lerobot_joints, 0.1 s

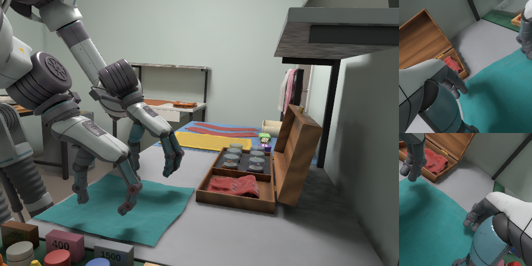R joints 87 78 -120 131 11 -56 96, 450 -340 838, -2 1 -100, 99 -14 -2, 73, tips 21 11 153, 30 105 155, 6 104 155. L joints 41 15 -65 114 3 -89 55, 503 -152 844, -1 -1 -100, -97 23 1, 72, tips 21 -12 153, 30 -104 155, 6 -104 154. Torso joints 541. Camera 648 -844 1096, -3 98 -22, 100 5 6
{"right_j1.pos": 86.9, "right_j2.pos": 77.6, "right_j3.pos": -119.7, "right_j4.pos": 131.4, "right_j5.pos": 11.2, "right_j6.pos": -56.1, "right_j7.pos": 95.8, "right_grip.pos": 61, "right_thumb_x.pos": 21.3, "right_thumb_y.pos": 11.4, "right_thumb_z.pos": 153.2, "right_index_x.pos": 29.7, "right_index_y.pos": 104.5, "right_index_z.pos": 154.7, "right_middle_x.pos": 5.8, "right_middle_y.pos": 104.1, "right_middle_z.pos": 154.6, "left_j1.pos": 41.2, "left_j2.pos": 14.6, "left_j3.pos": -64.9, "left_j4.pos": 113.6, "left_j5.pos": 2.7, "left_j6.pos": -89.3, "left_j7.pos": 55.3, "left_grip.pos": 60, "left_thumb_x.pos": 21.4, "left_thumb_y.pos": -11.9, "left_thumb_z.pos": 153.4, "left_index_x.pos": 30.2, "left_index_y.pos": -104.0, "left_index_z.pos": 154.6, "left_middle_x.pos": 6.1, "left_middle_y.pos": -104.4, "left_middle_z.pos": 154.5, "t1.pos": 540.8}

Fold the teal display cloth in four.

{"right_j1.pos": 85.2, "right_j2.pos": 76.2, "right_j3.pos": -119.7, "right_j4.pos": 129.6, "right_j5.pos": 9.4, "right_j6.pos": -55.5, "right_j7.pos": 97.4, "right_grip.pos": 61, "right_thumb_x.pos": 21.5, "right_thumb_y.pos": 11.1, "right_thumb_z.pos": 153.2, "right_index_x.pos": 29.7, "right_index_y.pos": 104.3, "right_index_z.pos": 154.7, "right_middle_x.pos": 5.8, "right_middle_y.pos": 103.9, "right_middle_z.pos": 154.6, "left_j1.pos": 39.8, "left_j2.pos": 14.8, "left_j3.pos": -65.7, "left_j4.pos": 112.3, "left_j5.pos": 1.3, "left_j6.pos": -87.4, "left_j7.pos": 55.9, "left_grip.pos": 60, "left_thumb_x.pos": 21.5, "left_thumb_y.pos": -11.0, "left_thumb_z.pos": 153.3, "left_index_x.pos": 30.2, "left_index_y.pos": -103.7, "left_index_z.pos": 154.6, "left_middle_x.pos": 6.1, "left_middle_y.pos": -104.2, "left_middle_z.pos": 154.5, "t1.pos": 540.7}
